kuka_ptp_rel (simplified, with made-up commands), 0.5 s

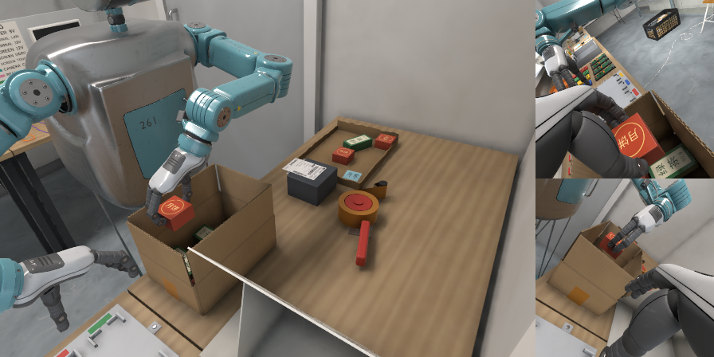R joints 28 70 -11 90 118 -89 -73, 404 -390 204, 1 19 -98, 14 97 19, 96, tips 15 -12 123, 21 106 124, 4 106 125. L joints 87 -2 -84 85 93 -60 -6, 348 -178 209, -18 1 -98, 4 100 0, 53, tips 14 -12 124, 21 -80 125, 4 -81 125. Torso joints 324. Base. Camera 842 -489 645, -50 65 -57, 82 57 -6

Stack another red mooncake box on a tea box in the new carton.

R: PTP_REL {A1 0.00, A2 -0.13, A3 -0.11, A4 -0.11, A5 -0.13, A6 0.02, A7 -0.09}
L: PTP_REL {A1 -9.91, A2 -0.38, A3 -5.99, A4 -5.21, A5 -5.46, A6 6.74, A7 -6.40}
L: GRIP(37.9)
SET_torso({t1 1.1})
